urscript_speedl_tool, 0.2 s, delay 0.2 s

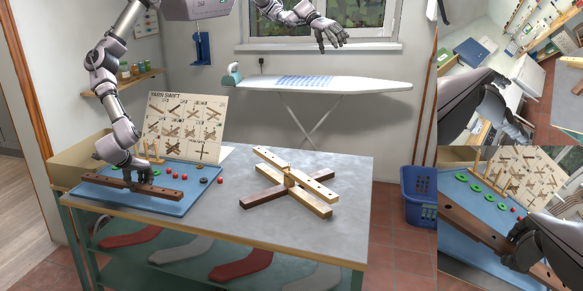R -333 618 1081, -1 100 0, 45 1 90, 29, tips 15 25 124, 22 69 125, 5 69 125, -13 69 122, -32 64 110. L 437 255 1469, 32 91 -28, -26 36 90, 96, tips 15 12 123, 26 -105 124, 5 -106 125, -16 -106 122, -40 -102 103. Base. Camera 691, -3 41 91, 100 7 0

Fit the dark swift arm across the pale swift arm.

speedl(in_tool([-0.167, 0.046, -0.039, 0.00, 0.05, 0.71]), a=5) # right
rq_move(217) # right
set_thumb([0.000, 0.000, 0.000]) # right
set_index([0.000, 0.000, 0.000]) # right
set_middle([0.000, 0.000, 0.000]) # right
set_ring([0.000, 0.000, 0.000]) # right
set_little([0.000, 0.000, 0.000]) # right
speedl(in_tool([0.000, 0.000, 0.000, 0.00, 0.00, 0.00]), a=5) # left
rq_move(0) # left
set_thumb([0.000, 0.000, 0.000]) # left
set_index([0.000, 0.000, 0.000]) # left
set_middle([0.000, 0.000, 0.000]) # left
set_ring([0.000, 0.000, 0.000]) # left
set_little([0.000, 0.000, 0.000]) # left
set_base([0.000, 0.000, 0.00])
